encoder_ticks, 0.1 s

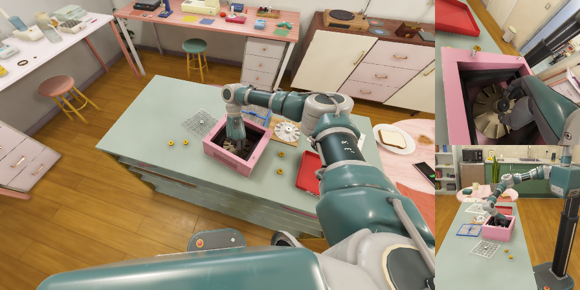R joints 75 26 -99 65 105 -100 -144, 500 -132 65, 0 1 -100, -100 -7 -1, 37, tips 14 19 124, 23 70 125, 6 71 125, -10 41 60, -22 40 55. Torso joints 760. Base. Head -5 58. Camera 123 -9 666, 53 -4 -85, -9 -100 0
2898,2340,920,2792,3248,915,405,37,14,19,124,23,70,125,6,71,125,-10,41,60,-22,40,55,760,0,0,2048,1992,2708

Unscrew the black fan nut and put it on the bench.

2898,2341,919,2790,3247,916,403,35,15,22,124,23,71,125,7,72,125,-10,40,65,-21,38,58,760,0,0,2048,1993,2706
